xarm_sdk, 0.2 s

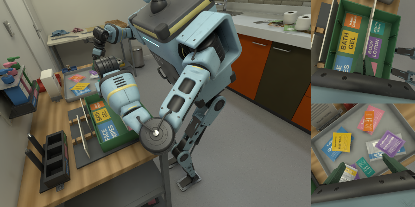R 397 -445 934, 40 -14 -91, -34 -94 -1, 110. L 389 32 932, 2 -41 -91, -100 -6 0, 4. Base. Camera 440 701 1352, -29 -75 -59, -90 42 -9
right.set_servo_cartesian([396.7, -445.5, 933.9, -179.3, -24.9, -20.3])
right.set_gripper_position(850)
left.set_servo_cartesian([388.9, 31.6, 931.7, 179.9, -24.1, -86.6])
left.set_gripper_position(28)
base.move(0.0, 0.0, 0.0)

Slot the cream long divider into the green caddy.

right.set_servo_cartesian([396.5, -445.3, 934.1, -179.3, -24.9, -20.3])
left.set_servo_cartesian([388.8, 31.7, 928.7, 179.9, -24.6, -86.1])
left.set_gripper_position(0)
base.move(0.0, -0.1, 0.0)
